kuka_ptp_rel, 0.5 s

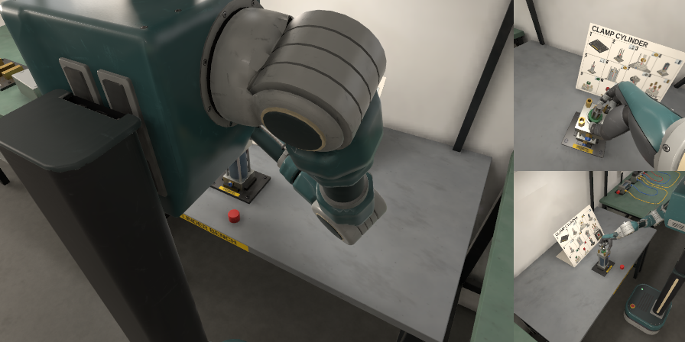R joints 24 5 -70 104 -8 -78 86, 406 210 196, 3 40 -91, 100 -7 0, 22, tips 15 21 125, 15 73 125, 6 44 74, -10 41 66, -21 40 59. Torso joints 900. Base. Camera -216 -287 771, 61 42 -67, 53 -85 -6

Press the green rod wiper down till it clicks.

GRIP(9.0)
SET_thumb({thumb_x 0.9, thumb_y 10.4, thumb_z -1.0})
SET_index({index_x 0.3, index_y -8.2, index_z -0.9})
